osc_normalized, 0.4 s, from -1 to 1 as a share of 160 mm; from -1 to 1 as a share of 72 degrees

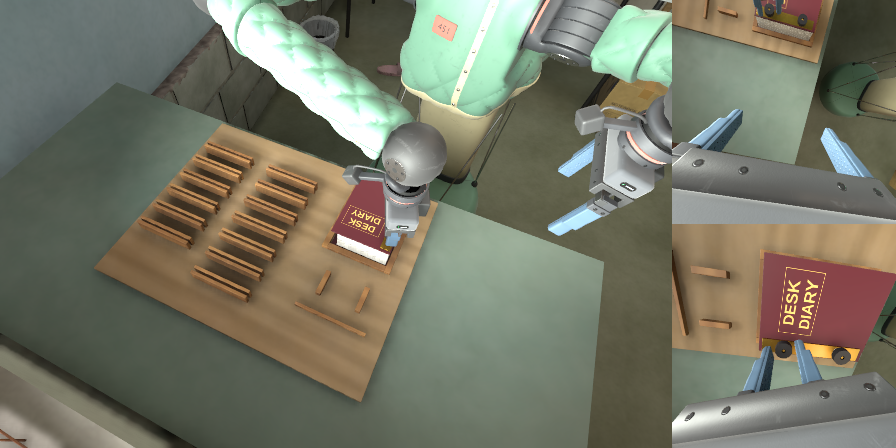R 722 149 927, 0 0 -100, -85 -52 0, 31. L 605 357 1074, 5 -24 -97, -98 -19 0, 110. Base. Camera 1087 260 1530, -45 -29 -85, -57 82 2

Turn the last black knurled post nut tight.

[0.000, 0.001, -0.001, 0.006, 0.000, 0.664, 0.44, 0.000, 0.000, 0.000, 0.000, 0.000, 0.000, -1.00, 0.000, 0.000, 0.000]
